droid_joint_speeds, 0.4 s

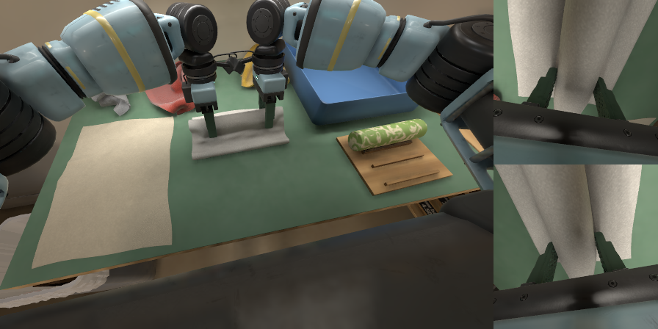R joints 124 25 -90 77 100 -97 -37, 567 -142 34, -21 0 -98, 98 -1 -21, 52. L joints 125 4 -92 61 102 -95 -33, 567 4 33, -20 1 -98, -98 0 20, 52. Torso joints 301. Base. Head -12 58. Camera 214 -14 387, 52 -11 -85, -21 -98 0

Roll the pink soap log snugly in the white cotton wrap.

[0.00, -0.04, -0.04, -0.09, 0.19, -0.12, -0.03, 0.55, -0.01, -0.06, -0.03, -0.13, 0.19, -0.14, -0.06, 0.55, -0.001, 0.000, 0.000, 0.000, 0.00, 0.00]
